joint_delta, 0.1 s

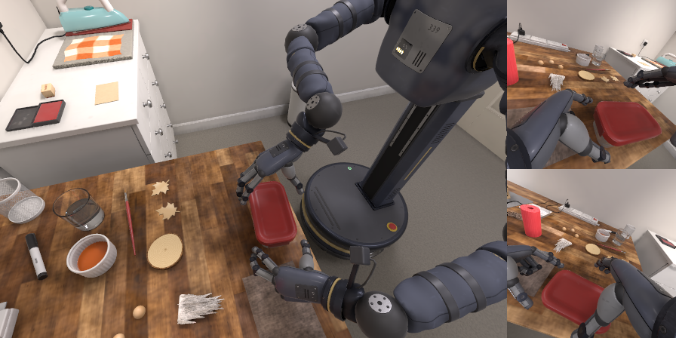R joints 76 -11 -86 67 35 -72 93, 587 217 110, 9 28 -96, 99 -8 7, 96, tips 15 -24 116, 21 117 118, 4 118 119, -13 117 115, -26 109 99. L joints 36 53 -38 65 124 -53 -11, 602 323 54, -6 -83 -56, -100 8 0, 96, tips 15 11 123, 23 -102 126, 7 -106 125, -10 -41 62, -22 -40 56. Torso joints 621. Camera 717 498 587, -18 -61 -77, -96 29 0

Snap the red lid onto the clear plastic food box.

R549537492580547463527500t500500500i500501500m500500500r500500500l499504497 L532519507467509448500500t500501500i500497498m500501500r500500502l500500502
